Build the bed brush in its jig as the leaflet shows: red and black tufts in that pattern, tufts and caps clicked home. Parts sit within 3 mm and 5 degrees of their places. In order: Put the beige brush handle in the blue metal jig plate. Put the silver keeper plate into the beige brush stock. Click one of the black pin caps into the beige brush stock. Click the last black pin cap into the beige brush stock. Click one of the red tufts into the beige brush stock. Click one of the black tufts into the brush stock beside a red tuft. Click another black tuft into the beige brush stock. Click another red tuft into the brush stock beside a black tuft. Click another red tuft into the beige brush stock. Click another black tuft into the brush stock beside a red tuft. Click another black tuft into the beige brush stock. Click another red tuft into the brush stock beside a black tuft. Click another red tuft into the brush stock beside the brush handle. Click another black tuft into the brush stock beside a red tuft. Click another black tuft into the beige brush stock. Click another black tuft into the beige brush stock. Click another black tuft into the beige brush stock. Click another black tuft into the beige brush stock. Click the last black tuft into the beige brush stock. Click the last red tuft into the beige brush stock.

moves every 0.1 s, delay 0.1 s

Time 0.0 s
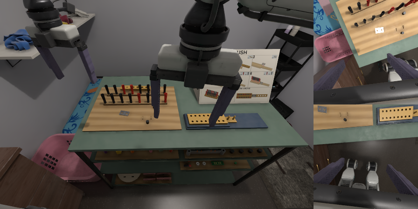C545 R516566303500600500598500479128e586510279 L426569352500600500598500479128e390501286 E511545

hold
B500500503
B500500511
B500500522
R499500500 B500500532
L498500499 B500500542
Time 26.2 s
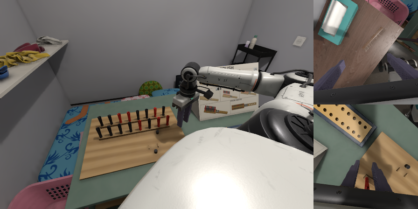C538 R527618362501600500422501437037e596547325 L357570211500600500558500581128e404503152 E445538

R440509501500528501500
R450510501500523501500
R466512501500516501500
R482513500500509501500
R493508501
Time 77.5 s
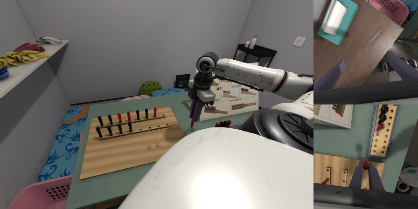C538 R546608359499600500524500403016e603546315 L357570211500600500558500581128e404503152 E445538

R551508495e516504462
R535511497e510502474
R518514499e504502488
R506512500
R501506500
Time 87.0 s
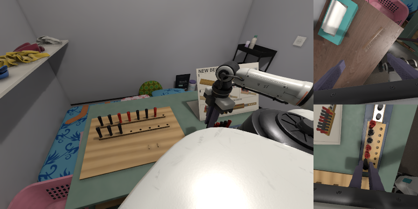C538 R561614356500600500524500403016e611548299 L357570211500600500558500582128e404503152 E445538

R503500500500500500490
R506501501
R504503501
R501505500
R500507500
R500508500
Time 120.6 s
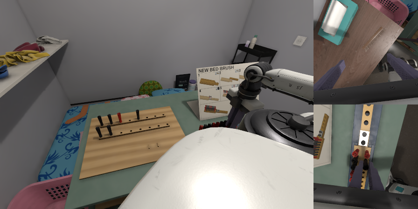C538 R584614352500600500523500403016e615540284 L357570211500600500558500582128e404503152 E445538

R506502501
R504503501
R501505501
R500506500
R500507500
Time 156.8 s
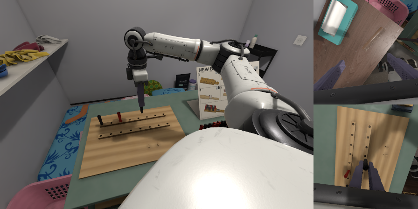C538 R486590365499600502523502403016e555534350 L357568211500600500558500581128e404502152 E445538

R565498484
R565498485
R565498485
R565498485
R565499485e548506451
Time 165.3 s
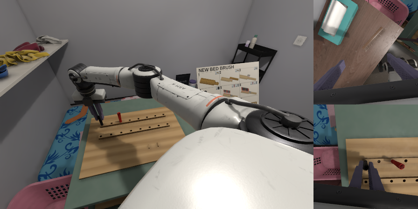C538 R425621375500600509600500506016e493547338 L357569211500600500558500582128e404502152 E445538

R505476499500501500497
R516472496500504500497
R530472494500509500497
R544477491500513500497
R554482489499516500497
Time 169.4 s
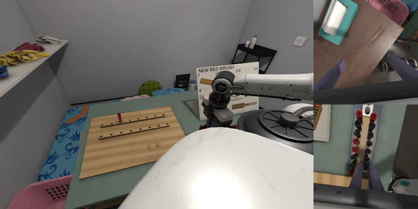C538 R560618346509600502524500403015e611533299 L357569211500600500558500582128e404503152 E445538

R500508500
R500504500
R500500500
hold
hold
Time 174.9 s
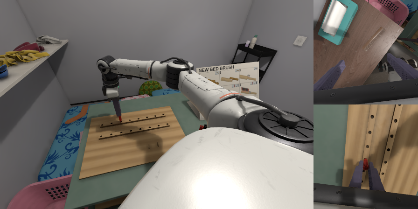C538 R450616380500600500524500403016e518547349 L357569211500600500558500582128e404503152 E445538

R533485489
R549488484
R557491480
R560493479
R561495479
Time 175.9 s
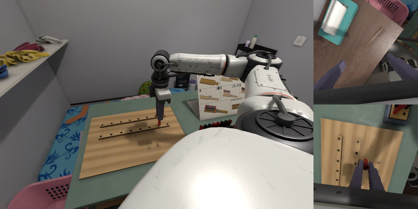C538 R506606360499600501524501403016e576540342 L357569211500600500558500582128e404503152 E445538

R561499480e551493456
R560500480e547492450
R560502480e542491445
R557504480e534493444
R548508483e527496449
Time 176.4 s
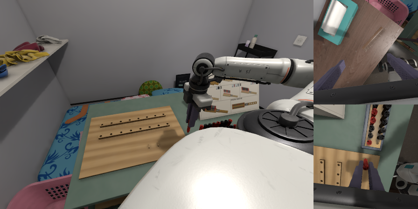C538 R539606348500600500524501403016e603534316 L357569211500600500558500582128e404502152 E445538

R537512488
R521515494
R508514498
R502508500
hold
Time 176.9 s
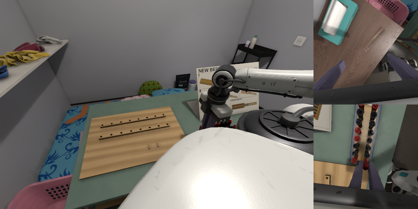C538 R553614344500600500524500403016e611533299 L357570211500600500558500581128e404503152 E445538

hold
R500500500500500500490
R502501501
R504502502
R504503501
R501504500
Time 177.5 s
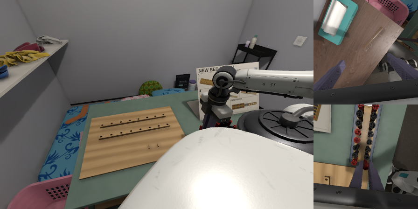C538 R554614344500600500524500403015e611533298 L357570211500600500558500582128e404503152 E445538

R500506500
R500508500
R500508500
R500508500
R500509500
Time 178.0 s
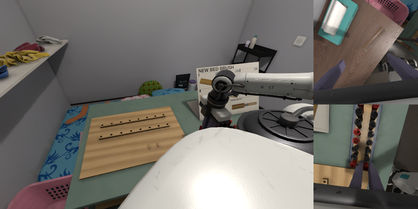C538 R554618344500600500524500403015e611533299 L357570211500600500558500582128e404503152 E445538

R500509500e501504500
hold
hold
R500504500
R500500500500500500500
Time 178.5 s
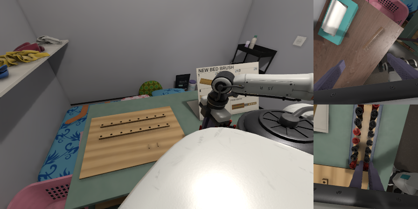C538 R554618345500600500524500403015e611534299 L357569211500600500558500582128e404503152 E445538

hold
hold
R500499500
hold
R500500500500500500511
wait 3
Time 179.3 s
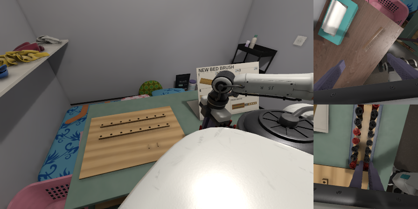C538 R554618344500600500524500403015e611533299 L357569211500600500558500582128e404503152 E445538

R500498500
R500489500
R501479500
R506467501
R514458504e504500486
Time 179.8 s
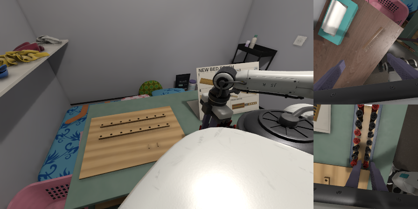C538 R554613344500600500524500403026e611533298 L357569211500600500558500581128e404503152 E445538

R528462507
R539471510
R543480511
R540487510
R530493507
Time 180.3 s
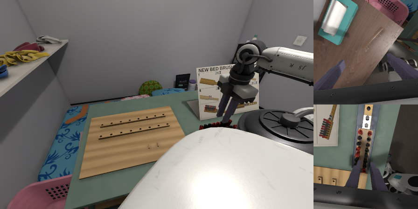C538 R570595348500600500524500403026e614531287 L357569211500600500558500582128e404503152 E445538

R518497505
R510499503e501502497
R507499502e501504498
hold
hold
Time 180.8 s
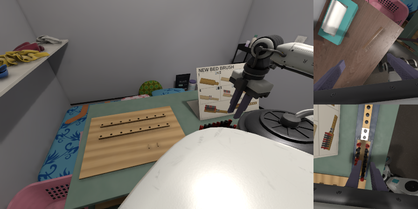C538 R580593351500600500524500403026e614532284 L357569211500600500558500582128e404503152 E445538

R500500500
hold
hold
hold
hold
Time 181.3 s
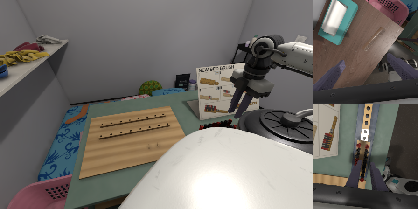C538 R581593351500600500524500403026e614531284 L357569211500600500558500582128e404502152 E445538

hold
hold
hold
hold
hold
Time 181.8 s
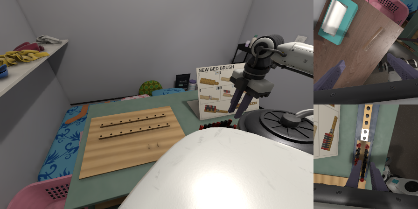C538 R581593351500600500524500403026e614531284 L357569211500600500558500582128e404502152 E445538

done
